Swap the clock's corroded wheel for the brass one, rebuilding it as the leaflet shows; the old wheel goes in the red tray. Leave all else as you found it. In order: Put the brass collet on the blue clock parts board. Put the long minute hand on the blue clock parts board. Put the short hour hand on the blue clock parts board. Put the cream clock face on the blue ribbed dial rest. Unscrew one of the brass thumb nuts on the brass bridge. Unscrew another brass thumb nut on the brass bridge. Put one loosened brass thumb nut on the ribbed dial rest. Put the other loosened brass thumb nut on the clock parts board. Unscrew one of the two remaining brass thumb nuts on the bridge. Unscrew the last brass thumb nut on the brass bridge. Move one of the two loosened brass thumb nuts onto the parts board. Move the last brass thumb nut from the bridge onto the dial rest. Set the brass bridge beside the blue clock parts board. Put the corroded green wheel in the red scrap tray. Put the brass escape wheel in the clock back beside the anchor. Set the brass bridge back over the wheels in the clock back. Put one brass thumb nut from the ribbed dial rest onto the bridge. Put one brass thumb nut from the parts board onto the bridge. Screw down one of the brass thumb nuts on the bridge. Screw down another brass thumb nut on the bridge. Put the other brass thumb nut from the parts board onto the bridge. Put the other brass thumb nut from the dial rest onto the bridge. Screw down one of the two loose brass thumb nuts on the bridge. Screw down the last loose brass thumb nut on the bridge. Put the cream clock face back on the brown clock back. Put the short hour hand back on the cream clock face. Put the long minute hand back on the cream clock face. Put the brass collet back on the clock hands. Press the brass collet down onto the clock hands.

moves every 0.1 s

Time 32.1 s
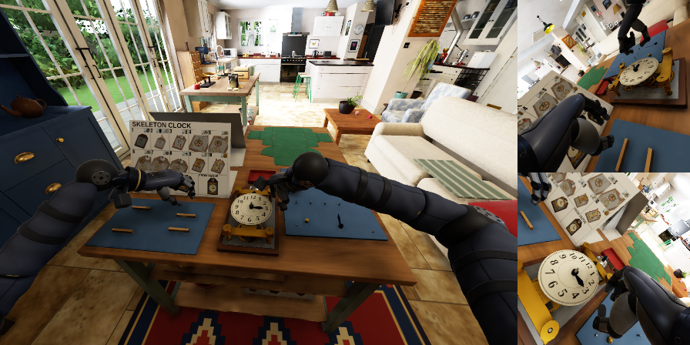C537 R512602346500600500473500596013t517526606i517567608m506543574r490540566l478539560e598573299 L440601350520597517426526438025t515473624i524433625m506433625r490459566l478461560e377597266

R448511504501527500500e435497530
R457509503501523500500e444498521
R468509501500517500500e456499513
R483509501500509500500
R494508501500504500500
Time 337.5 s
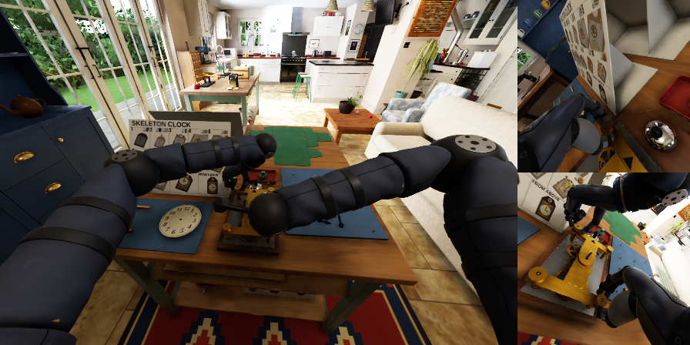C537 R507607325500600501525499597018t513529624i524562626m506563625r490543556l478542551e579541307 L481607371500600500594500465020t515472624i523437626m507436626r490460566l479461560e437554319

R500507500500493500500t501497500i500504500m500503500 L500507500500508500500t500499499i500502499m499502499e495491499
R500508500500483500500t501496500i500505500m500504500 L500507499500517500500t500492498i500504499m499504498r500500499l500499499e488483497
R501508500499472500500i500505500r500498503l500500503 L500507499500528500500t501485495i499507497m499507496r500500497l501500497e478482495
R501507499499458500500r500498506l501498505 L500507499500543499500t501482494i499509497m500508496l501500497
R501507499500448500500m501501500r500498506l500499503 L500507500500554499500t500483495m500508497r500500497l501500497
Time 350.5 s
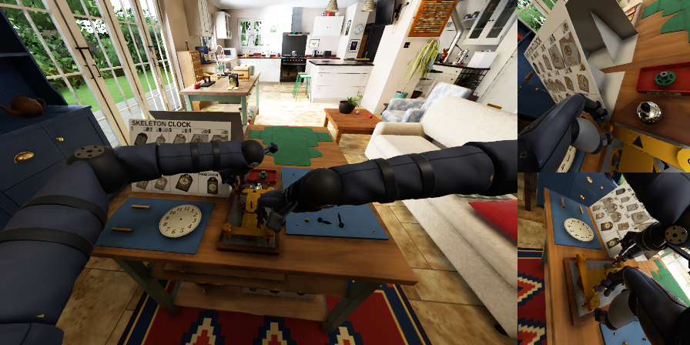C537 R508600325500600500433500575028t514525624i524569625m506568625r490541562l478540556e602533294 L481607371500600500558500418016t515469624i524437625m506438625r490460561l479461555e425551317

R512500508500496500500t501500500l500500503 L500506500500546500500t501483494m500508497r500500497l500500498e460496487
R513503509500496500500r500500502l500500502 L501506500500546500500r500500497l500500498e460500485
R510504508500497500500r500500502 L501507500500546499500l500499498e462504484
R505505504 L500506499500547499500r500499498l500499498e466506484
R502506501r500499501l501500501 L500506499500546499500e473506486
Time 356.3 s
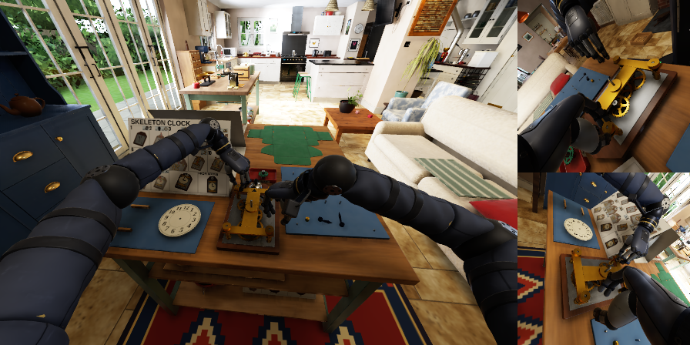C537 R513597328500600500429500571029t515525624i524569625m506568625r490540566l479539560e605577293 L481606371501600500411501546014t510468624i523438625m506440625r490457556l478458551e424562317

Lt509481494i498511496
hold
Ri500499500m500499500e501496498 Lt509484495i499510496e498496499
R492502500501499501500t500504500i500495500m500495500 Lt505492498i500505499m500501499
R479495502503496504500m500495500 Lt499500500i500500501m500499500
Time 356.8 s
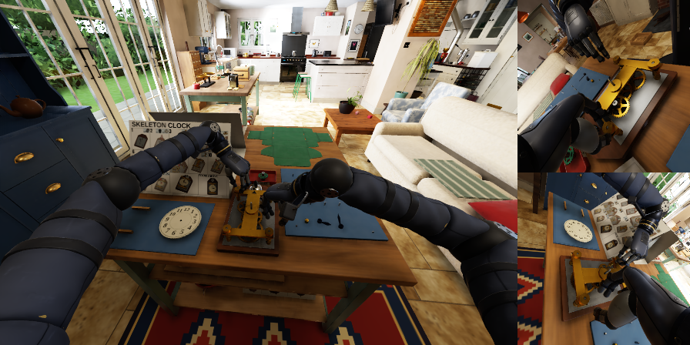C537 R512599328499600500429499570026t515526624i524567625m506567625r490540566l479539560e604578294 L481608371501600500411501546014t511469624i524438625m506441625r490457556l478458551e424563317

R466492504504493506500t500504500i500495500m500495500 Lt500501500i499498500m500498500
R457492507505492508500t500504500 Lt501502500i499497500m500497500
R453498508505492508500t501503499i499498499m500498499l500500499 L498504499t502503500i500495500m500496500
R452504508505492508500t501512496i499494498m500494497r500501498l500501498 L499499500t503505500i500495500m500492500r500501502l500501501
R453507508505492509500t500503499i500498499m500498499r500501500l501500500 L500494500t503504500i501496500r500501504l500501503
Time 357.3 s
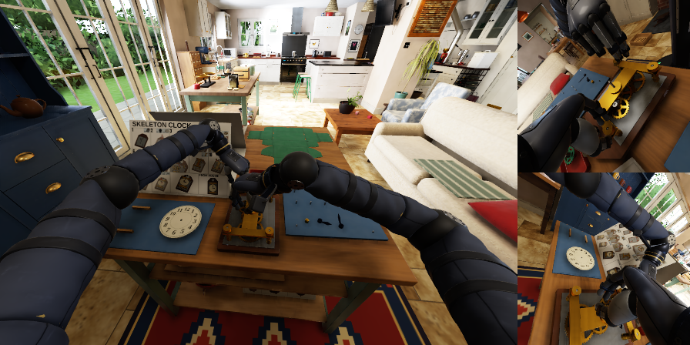C537 R487593333484598508420483558007t516537622i523559624m506559623r490540565l478539559e590580302 L481605371500600500411500546027t511475624i523432626m506433625r490458557l478459552e424563317

R453508508506492509500t501509498i499495499m500495499r500500498l501500499 L500492500t503502500m500496500r500503505l501503504
R453509508506492509500t502516494i499492497m500492497r500500497l500500497 L491493497499498498500t503500500r500501506l501501505
R452510508505492509500t502518493i498491497m499491496l500500497e469508507 L476498494499496496500
R453517508505491509500t499488504i501506502m500507502r500500502l500500502 L461503491498493493500m500501500r500499503l500500503
R456527508506491510500m500509504r500500502l500500503 L453505488498492491500r500500502e451507480
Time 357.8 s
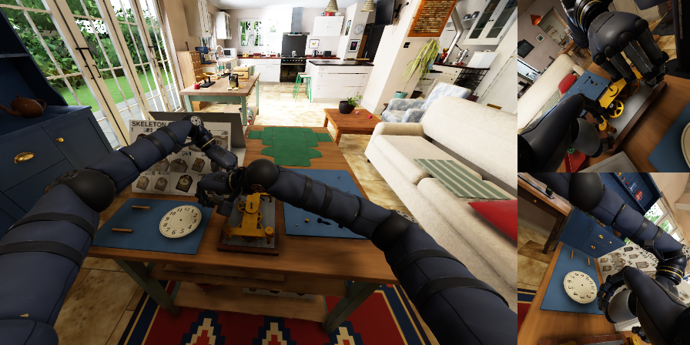C537 R461595338467594513416465542002t516540622i523558624m506557623r490540564l479539558e573585306 L470600368508600498408508539029t515476624i524431626m506431625r490459564l479461558e413562314

R466538506506491510500i501506502r500500502l500500502 L452506487498491491500r500500502l500500502e451508475
R477545504506491509500r500500502l500500501 L453507487498491491500e456508474
R487544503505493508500 L453508487497491491500e461510472
R493538502504495506500 L452507488497492490500e465508470
R496528501502497504500 L451508487497492490500e468505470
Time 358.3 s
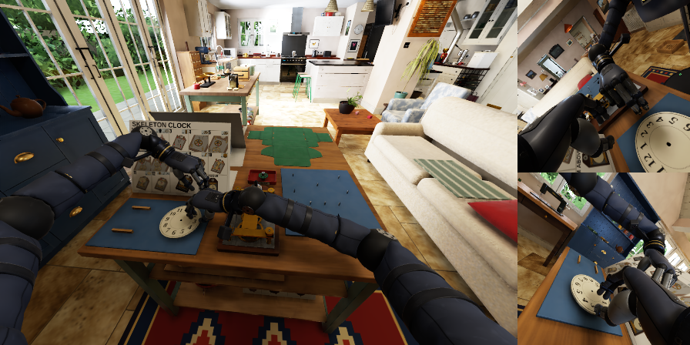C537 R451613340454587516417451527015t515532624i523562625m506562626r490540566l479539560e568597302 L444600361525597497406525524029t515476624i524431626m506431625r490459566l478461559e390567299

L452508487498492491500r500501500
R500509500 L453511487498491491500
L454516487497490490500
L458524489497490490500
L464532491497491490500
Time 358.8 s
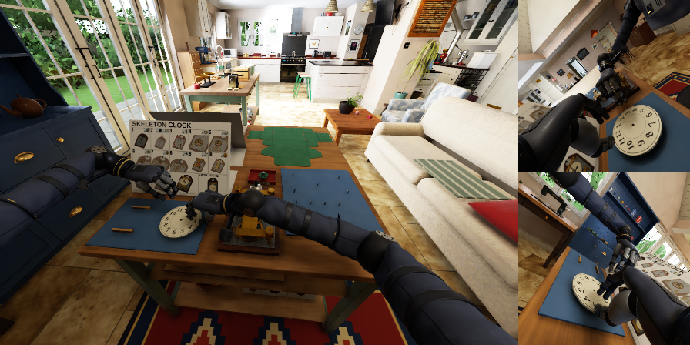C537 R450613340452587516418450527015t515532624i523562625m506562626r490540566l479539560e568598302 L423603355541591499409541508029t515476624i524431626m506432625r490460566l478461559e377571284

L473534493498493492500
L483532495498494494500
L492524497499496496500
L497515499
hold
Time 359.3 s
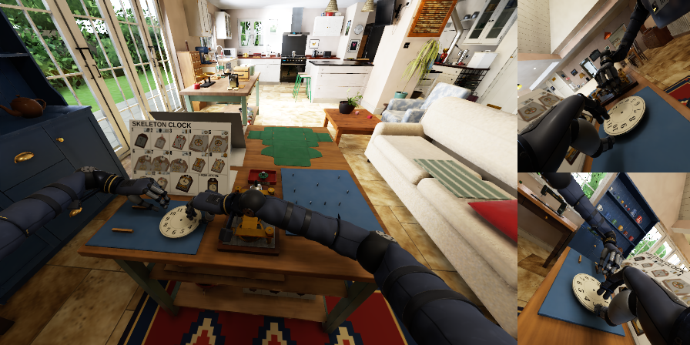C537 R450613340453587516418450527015t515532624i523562625m506562626r490540566l479539560e568598301 L415613353550586501414550498029t515476624i524431626m506432625r490460566l478461559e375575279

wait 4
L501507499
R500507500
hold
hold
R501509500 L501509499t500495500i500506500m500505500
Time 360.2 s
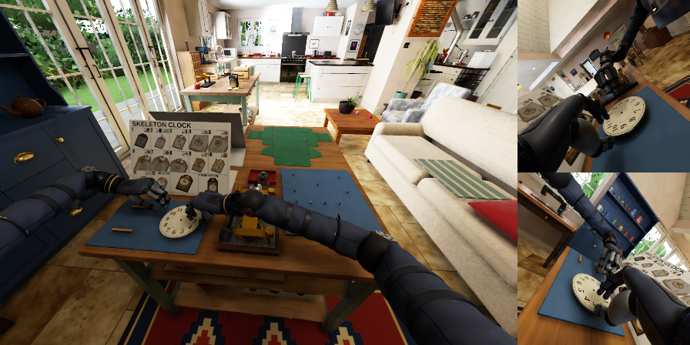C537 R450613340453587516418450527015t515532624i523562625m506562626r490540566l479539560e568598301 L415613353550587501413550498029t515476624i524431626m506432625r490460566l478461559e375575279

R501511499 L502511499
R501514499 L502514499i500506500m500505500
R500516500 L501516499t500496500m500503500
R499518501 L501518499t501494499i500504499m500503499
R497518500 L502518500t500498500i500501500m500501500
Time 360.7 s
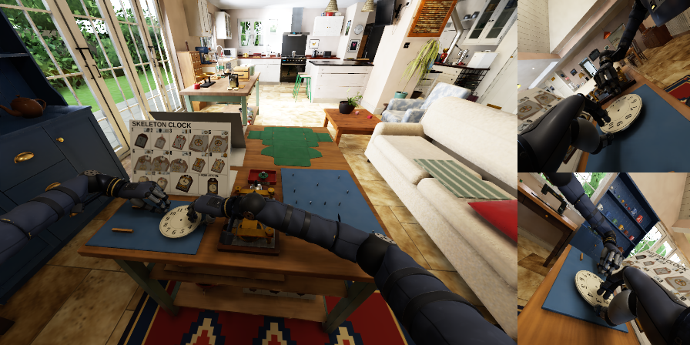C537 R450617340453587516418450527015t515532624i523562625m506562626r490540566l479539560e568600301 L415617352550587501413550498014t515468624i524439625m506438625r490460566l478461559e375577279

R496516501 L504516499
R496513501 L505513499i500499500
R496510501 L505510498
R495508501 L505508498
R495507502 L504507498
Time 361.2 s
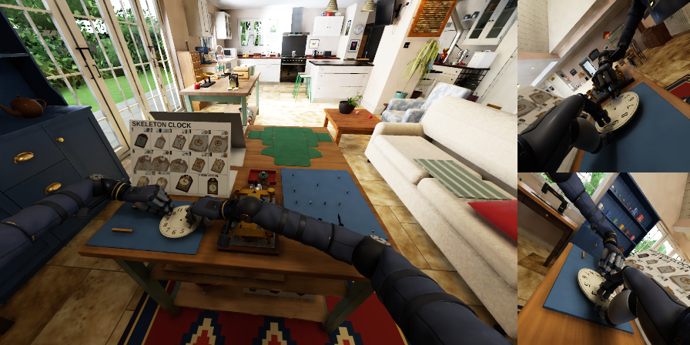C537 R448620341452587516418450527015t515532624i523562625m506562626r490540566l479539560e565601300 L418620352550587501413550499014t515468624i524439625m506438625r490460566l478461559e375578279

R496507502 L504507499
R497507501 L504507499
R498506500t499502500 L503506499
R499505500t500504500 L502505499t501497500
R499503500 L502504500t502495499
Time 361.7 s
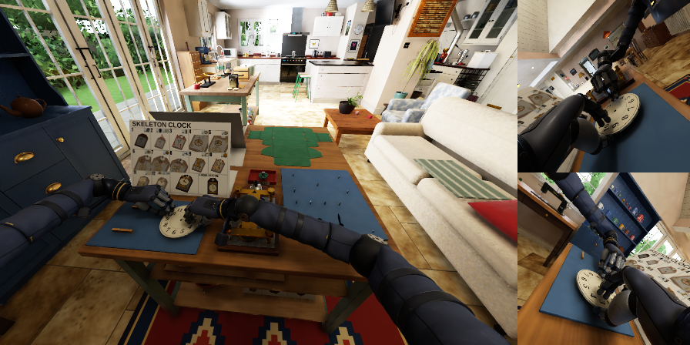C537 R447620341453587516418450527018t515528625i523562625m506562626r490540566l479539560e564600301 L419620351550587501413550498018t514472625i524439625m506438625r490460566l478461559e375578278

R499500500t500505499 L502501500
R499497500t500506498 L501497499t502493499
R499495499t500507498 L501495499
R499494499t500508498 L501495499t503493499
R499498500 L502498500t503492498
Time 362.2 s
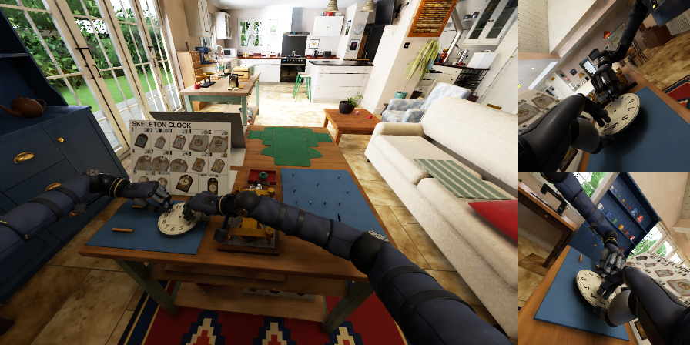C537 R447615341453587516418450527018t514529625i523562625m506562626r490540566l479539560e564598302 L419615351550587501413550498017t514471625i524439625m506438625r490460566l478461559e374576277

Rt501508498
R499505500t501508498 Lt503492498
Rt501509498 Lt503492498
Rt501509498
R498507499 Lt503491498
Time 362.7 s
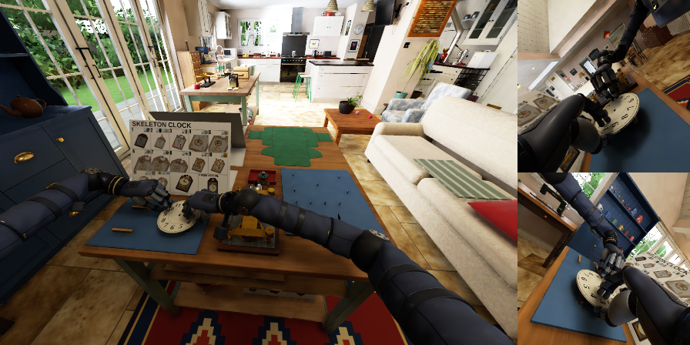C537 R447614341453587516418450527017t514530625i523562625m506562626r490540566l479539560e564598302 L419614351550587501413550498016t514470624i524439625m506438625r490460566l478461559e374576277

R498505499t501510498 L503504499
R500492499 L504492499
R502477500t502510498 L506478499
R507468500t502510498 L511469499t504490498
R513468500t502511498 L518469500
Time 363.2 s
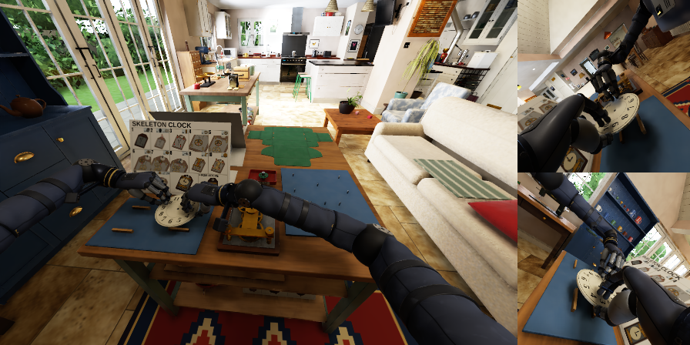C537 R449604341453587516418450527016t515530625i523562625m506562626r490540566l479539560e566593304 L420604351550587501413550498016t514470625i524439625m506438625r490460566l478461559e373573277

R523475500 L528476500
R532484500t501511497 L536484500
R538494501e534491495 L542494500t504489498e502497507
R540502501t501511497 L545502500
R541505501 L546505500
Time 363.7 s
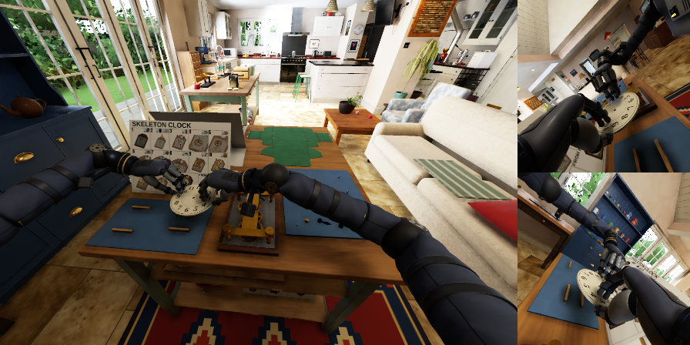C537 R466594342453587516418450527015t515532625i523562625m506562626r490540566l479539560e581588303 L437594352549587501413549498016t514469625i524439625m506438625r490460566l478461559e374571279

R541506501 L546507499t504489497
R541507501500499500500 L546507499
R541508501 L547507499e510503514
R541507501500499501500t501511497 L547507499t505489497e511501515
R540507501 L546507499e512503515
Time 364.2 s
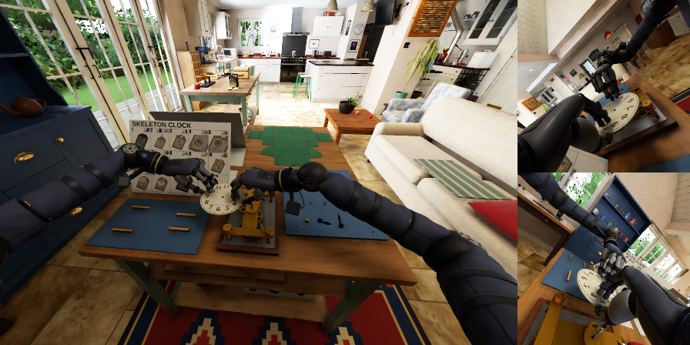C537 R489594342453587516417450527015t515532625i523562625m506562626r490540566l479539560e599588294 L460594352549587501413549498015t515469625i524439625m506438625r490460566l478461559e379573286

R540507501 L546508499e514503517
R538509500500499500500 L544510499500500499500t504488497
R531513501 L537514499
R522518501t500511496 L528517499
R511516500 L517515498
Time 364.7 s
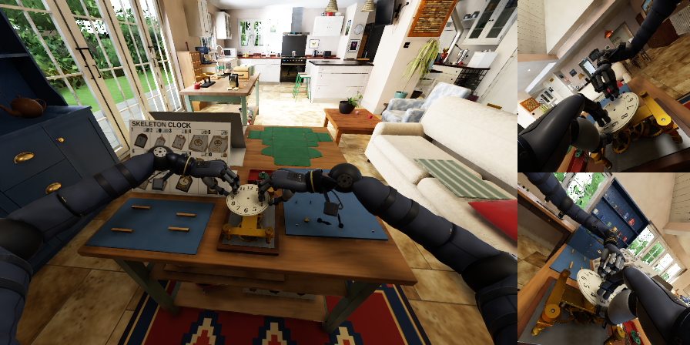C537 R506595343453587516417450526015t515531625i523562625m506562626r490540566l479539560e611589284 L477595353549587501413549498015t515469625i524439625m506438625r490460566l478461559e385575293

L509510498500499499500t504488496
L504508498
Rt502511497
hold
Lt504489497
R497507500t502512497
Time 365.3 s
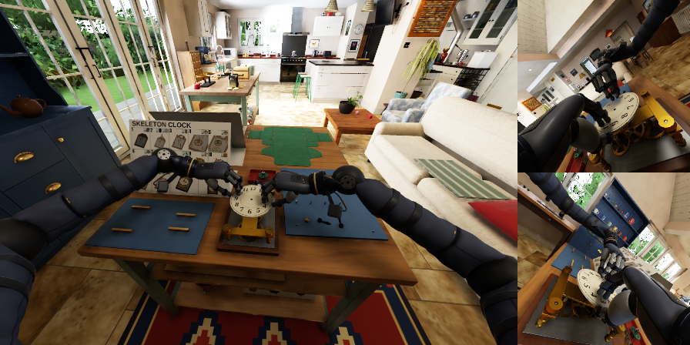C537 R509597343453587515417451526015t515531624i523562625m506562626r490540566l479539560e612589283 L480597353550587502413550497014t515468624i524439625m506438625r490460566l478461559e386575293

R497508500 L503509498
R497510500 L503511499
R497511500 L503511499t504490498
R497511500t501512498 L503511498
R497511500 L503511498
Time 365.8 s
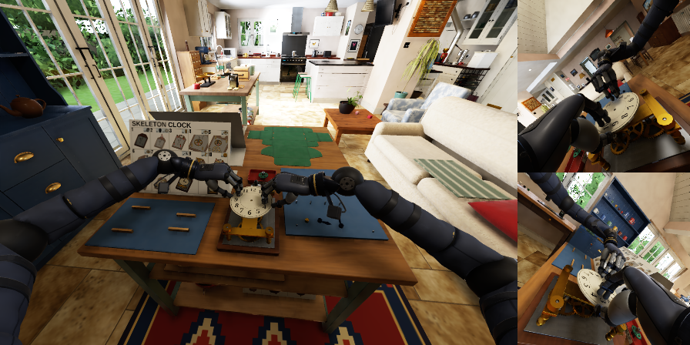C537 R509598343453587515417451526015t515532624i523562625m506562626r490540566l479539560e611590283 L480598353550587502413550497014t515468624i524439625m506438625r490460566l478461559e386576293

R497511500 L503511498t504489497
hold
hold
hold
R496510499t502512496 L504511499
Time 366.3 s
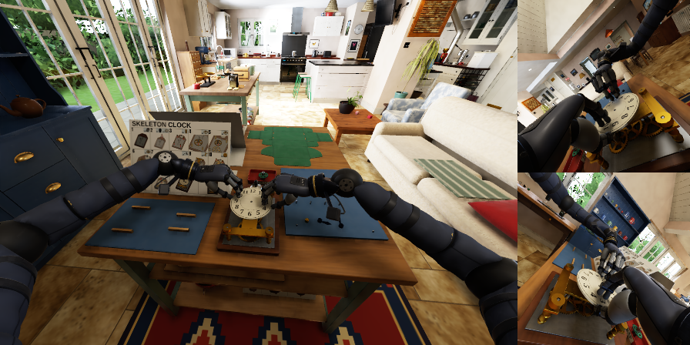C537 R509599343453587515417451526015t515531625i523562625m506562626r490540566l479539560e611590283 L480599353550587502413550497015t515468624i524439625m506438625r490460566l478461559e386576293

R496513499 L504514499
R496516500 L504516498
R497517500 L504517498t504488497
R497517499 L504517498
R497515499 L503516498
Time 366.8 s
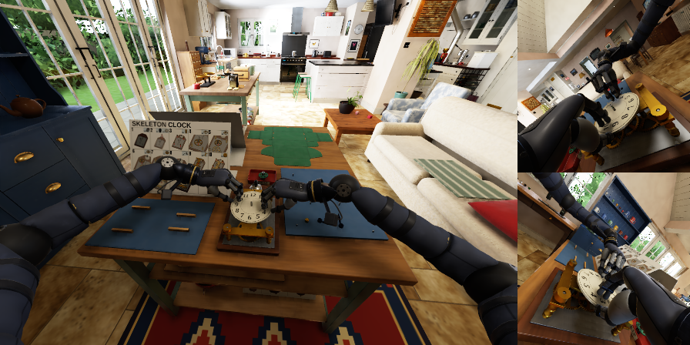C537 R509604343453587515417451526015t515532624i523562625m506562626r490540566l479539560e611592281 L480604353550587502413550497015t515469624i524439625m506438625r490460566l478461559e386578293

R497513500e499501500 L503514498
R496512500e499500500 L504513498
R497511500t501512497 L504511498t504488497
R497511499 L504511498t504487497
hold
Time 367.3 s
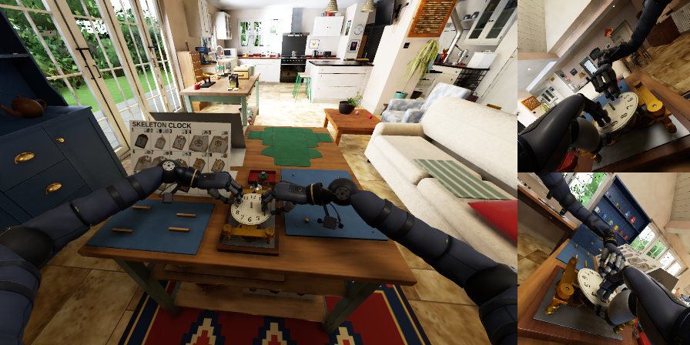C537 R509607343453587516417451526014t515532624i523562625m506562626r490540566l479539560e611593281 L480607353550587502413550497014t515468624i524439625m506438625r490460566l478461559e386580293

hold
R496507500 L504507498
R496505500 L504505498t504489497
R496504500 L504504499
R496504500 L504503499
L504504498
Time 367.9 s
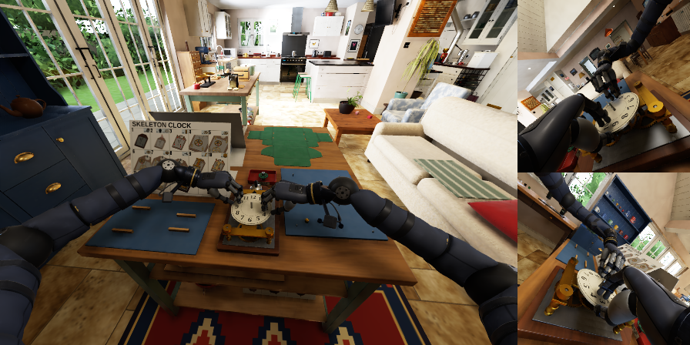C537 R509606343453587515417451526016t515531625i523562625m506562626r490540566l479539560e611593281 L480606353550587502413550497014t515468625i524439625m506438625r490460566l478461559e386580293

R497505499
R497505499t501514496
hold
Lt504488496
R499507499 L501506499
R501508498t501515496 L499508500
R503508498t501514496 L497508500
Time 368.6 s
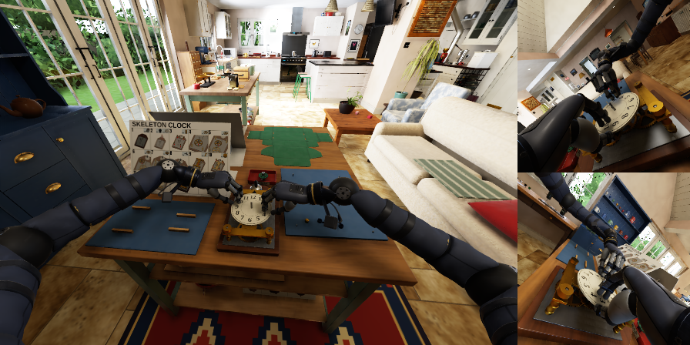C537 R509606343453587515417451526014t515532624i523562625m506562626r490540566l479539560e612593280 L479606353550587501413550497013t515467624i524439625m506438625r490460566l478461559e386580292

R504506497t501512496 L496506500
R505504497 L495504501t503493498
R506502497t501504498 L493502502t501498500
R507496498t499491503 L493496503t498505502e497492500
R507490498t499488504 L493490502t497509503e497489501
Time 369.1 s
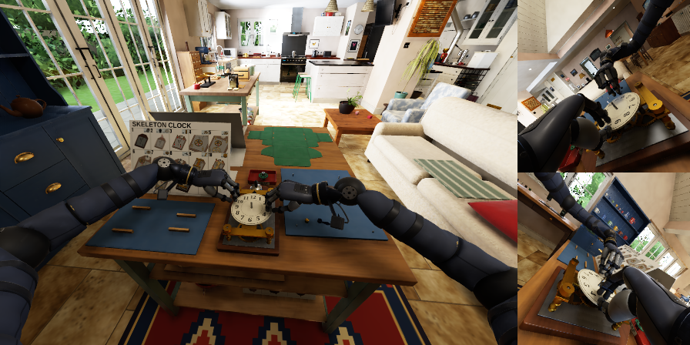C537 R512604341453587515417450526004t516542621i523562625m506562626r490540566l479539560e614592279 L476604354550586501414550497006t518459622i524439625m506438625r490460566l478461559e385578292

R506486498t499490503 L494487502t497508502
R505486498 L495486501t498505501
R503490499 L497490501
R501496499t500499500 L499495500
R501502500 L500501500t500501500
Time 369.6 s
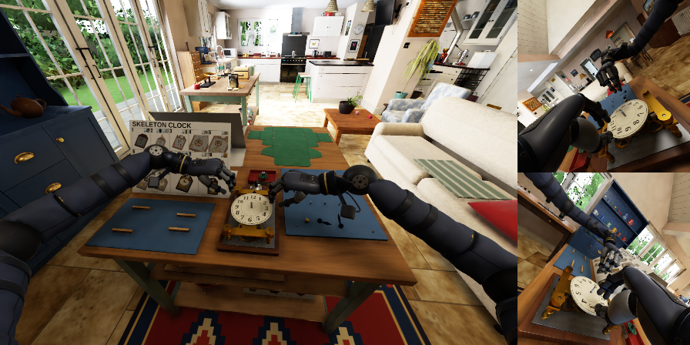C537 R514595341453587516417450526014t515533624i523562625m506562626r490540566l479539560e615588279 L474595354550586501414550497014t515467624i524439625m506438625r490460566l478461559e384575292

R501505500
R500507500
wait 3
Rt500498501i500502501m500500499
Rt500489502i500513503m500493494
Rt500474502i497528502m499482476
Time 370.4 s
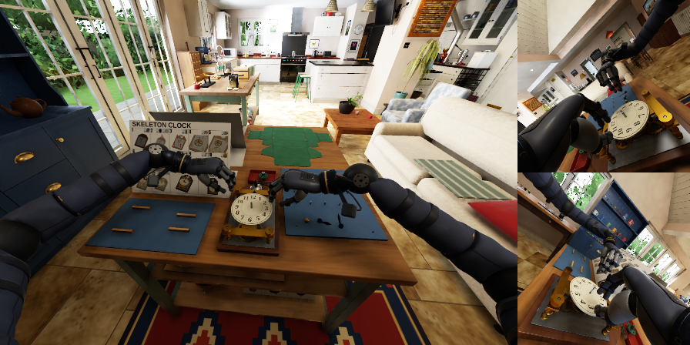C537 R514594341453587515417450526017t515531625i524564626m506561625r490540566l479539560e615588280 L474594354550586501414550497014t515468624i524439625m506438625r490460566l478461559e384574292

Rt500464499i493535498m500483461
Rt501470498i494529496m500492464
Rt501481496i495516496m501500476
Rt500491498
Rm501500495
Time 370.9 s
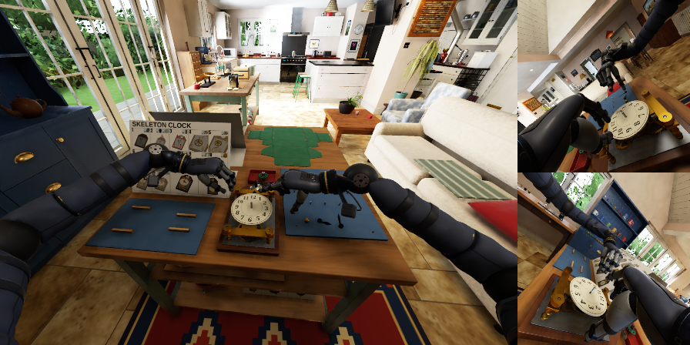C537 R514594341453587515417450526070t516489623i516606624m506544576r490540566l479539560e615588280 L474594354550586501414550497014t515468624i524439625m506438625r490460566l478461559e384574292

Rm500500498
R508507501498505499500t500514502i500492502 L491508499499496502500t500509500i500491500m500491500
R521507502495515498500t500517501i499488502 L477509496498487505500t500517500i500482500m500483500
R533506503492525496500t500514498i500488501 L464509493497479508500t500521500i500479500m500479500
R539506503490530494500t500509492i500489494 L456509491497475510500t500514500m500486500e468476459
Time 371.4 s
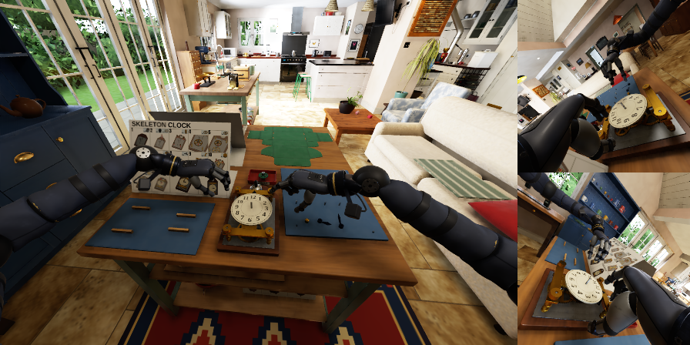C537 R523594342459589518423455545050t515504624i515594626m506544574r490540566l479539560e621583274 L465595353543590507412544481046t515484624i524422625m506422625r490460566l478461559e377571284

R540509504489532494500t501510485i500489489 L454509492497473510500
R539514505489533494500t501509485i501488483 L455510493496473510500
R535518506489534494500t501511490i501490488 L461510494496477509500
R531523505489534494500t501512496i501490494 L469509495497482507500
R527530505489533494500t500507499i501490499e495501507 L480509497498488505500
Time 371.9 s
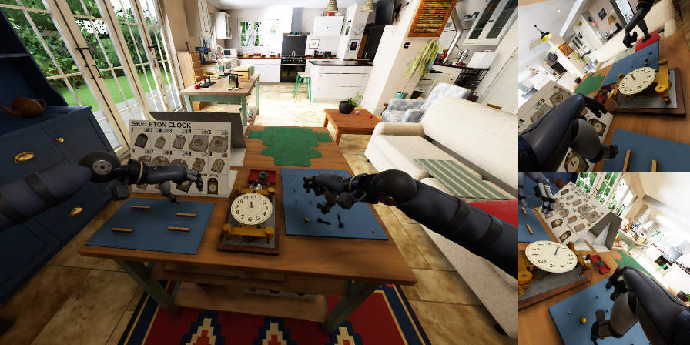C537 R541597344478596519456473586026t517519607i516576608m506544574r490540566l479539560e627578269 L444596350524596516422529444060t515491624i524416625m506416625r490460566l478461559e366562266

R523536505488533494500t500502500i501495500 L491508499
R519540504488533494500i501496500
R515545503489532493500i500498500 L500508500500500500500
R511542503490527494500t501503500
R507536502492521495500t500501499i500498499
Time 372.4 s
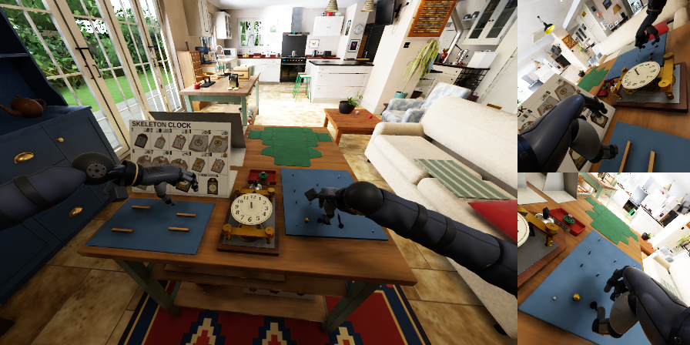C537 R554615346497600505515495599017t517524607i517567608m506544574r490540566l479539560e620584276 L440596350520597516426526438060t515491624i524416625m506416625r490460566l478461559e366561264

R504527500495514497500t500506498i501494498m500500498r500500498l500500498
R501517500498507498500t500501499i500498499m501500500r499500500l501500500
R501510500499502499500t501506498i501496498m500500499r500500498l500500499
Rt500499501i499503501m500500501r500500501l500500501
Rt500499501
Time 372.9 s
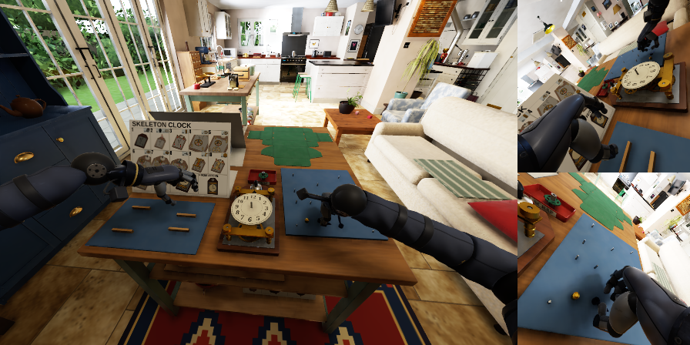C537 R555621346500600501528499596009t517529605i518563606m506543573r490540565l479539559e616586279 L440596350520597516426526438060t515491624i524416625m506416625r490460566l478461559e366561264

hold
Rm500500501
R499512499
R498520499
R498524500499500500500
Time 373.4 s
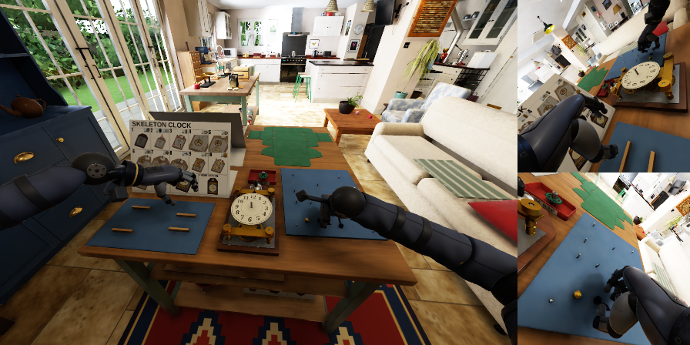C537 R555622346500600501528499596013t517527606i517567608m506543574r490540566l478539560e616587279 L440596350520597516426526438060t515491624i524416625m506416625r490460566l478461559e366561264

R499520500
R500515500
hold
hold
hold
Rt500505500i500495500
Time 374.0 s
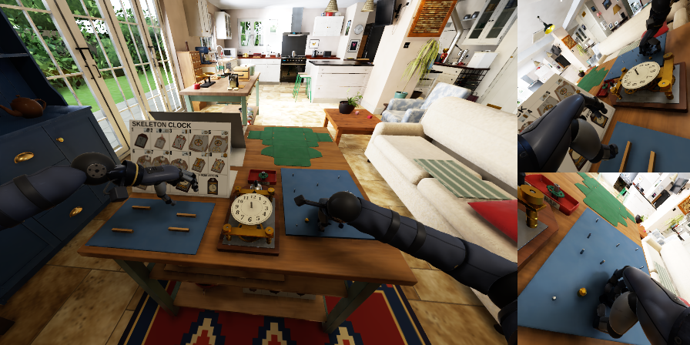C537 R554627346500600500528500596013t517527606i517567608m506543574r490540566l478539560e616589278 L440596350520597516426526438060t515491624i524416625m506416625r490460566l478461559e366561264

hold
Ri500495500
Ri500495500
Rt500501500i501495500
Rt500502500i500495500
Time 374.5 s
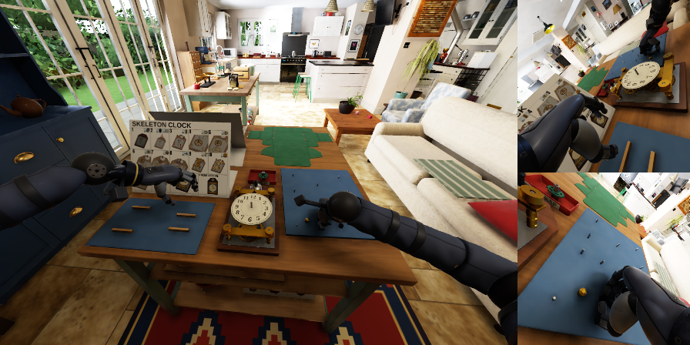C537 R554627346500600500528500596005t517532606i518560608m506543574r490540566l478539560e616589278 L440596350520597516426526438060t515491624i524416625m506416625r490460566l478461559e366561264

Rt500500499i500499499
Rt501503498i501497497m500500497r500500498l500500498
Rt501506497i501494496r500500497l501500497
Rm500500497r500500497
Rt500506498i501493497m500500497r500500497l501501497
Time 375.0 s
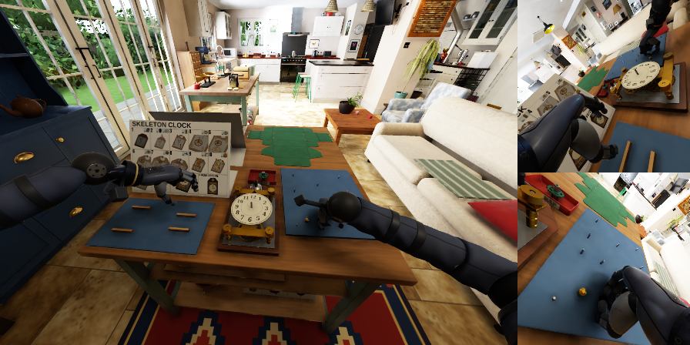C537 R554627346500600500528500596002t518533605i518558607m506543572r490540564l479539557e616589278 L440596350520597516426526438060t515491624i524416625m506416625r490460566l478461559e366561264

Rm500500497r500500497
R500506500m500500497r500500497l500500498
R500502500m500500497r500500497l500500498e501495502
R498492500e501491504
R495480500500498500500m500500497r500501497l500501498e500488507
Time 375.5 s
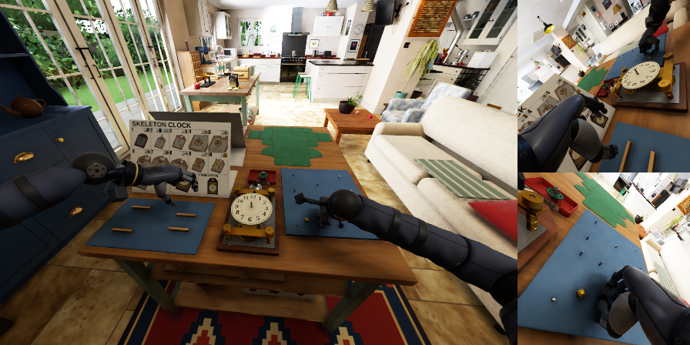C537 R554624346500600500528500596002t518534606i518558608m506543567r490540559l479540553e616587279 L440596350520597516426526438060t515491624i524416625m506416625r490460566l478461559e366561264

R489470500500496500500
R484463500500495500500
R476464501500494500500m500501498r499501499l500501499
R466471501500494500500
R458482501500494500500
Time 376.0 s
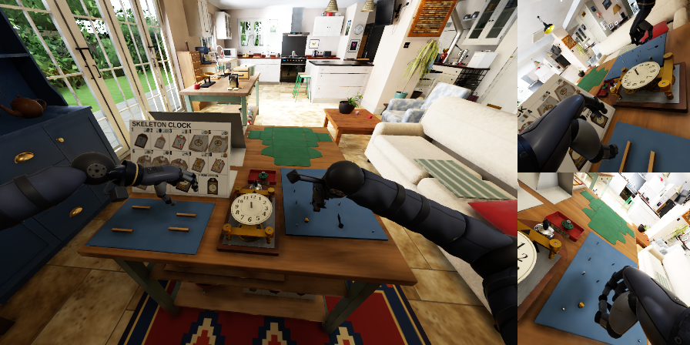C537 R543603346500600500519500598002t518534606i518558608m506544563r490542557l478541551e609580289 L440596350520597516426526438060t515491624i524416625m506416625r490460566l478461559e366561264

R453492501500495500500m500501499r500502499e465492529
R450501501500495500500e462494527
R449506501500495500500e460498524
R449508501500495500500e459500521
R449509501500495500500e459500518
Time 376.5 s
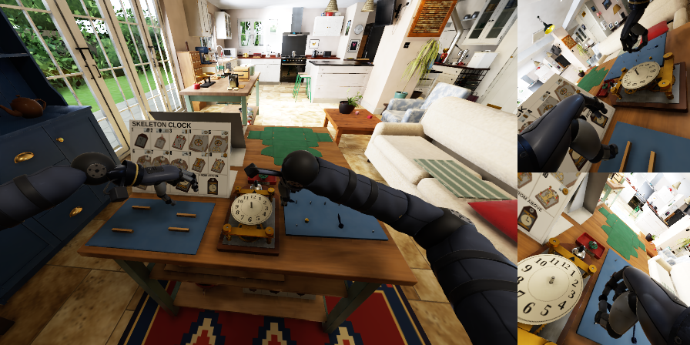C537 R517599347500600500510500600003t518534606i518558608m506545562r490543556l478542551e589578303 L440596350520597516426526438060t515491624i524416625m506416625r490460566l478461559e366561264

R451508501500496500500e461499515
R455508501500496501500e462494513
R463510501501496501500e475490509
R475515500501497500500e486492505
R487515500500498500500e493497502
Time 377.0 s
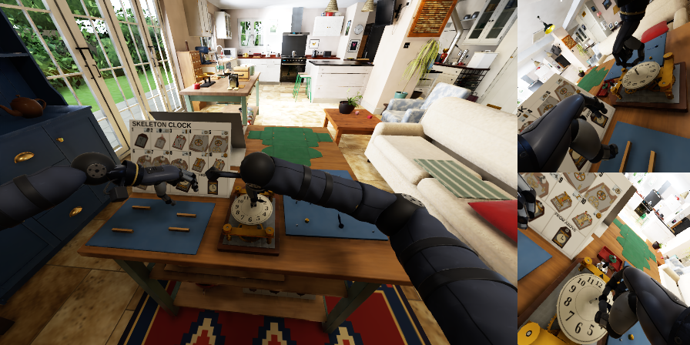C537 R496601348501600500503500600003t518534606i518558608m506545562r490543556l478542551e573574309 L440596350520597516426526438060t515491624i524416625m506416625r490460566l478461559e366561264

R496512500e499501500
Re501500500
hold
hold
R500507500
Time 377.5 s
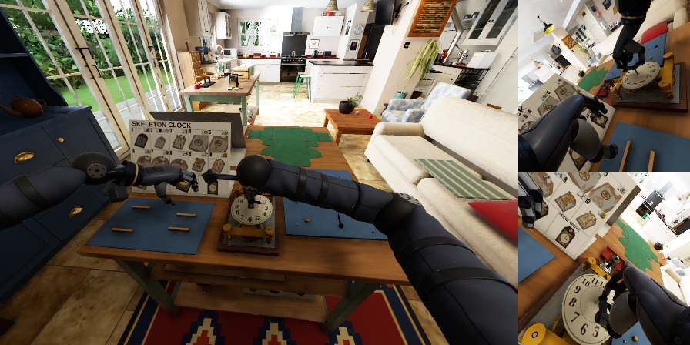C537 R495602348500600500502500600003t518534606i518558608m506545562r490543556l478542551e572574309 L440596350520597516426526438060t515491624i524416625m506416625r490460566l478461559e366561264

hold
R501508499
R502510499
R503511499
R502510500
R501510500
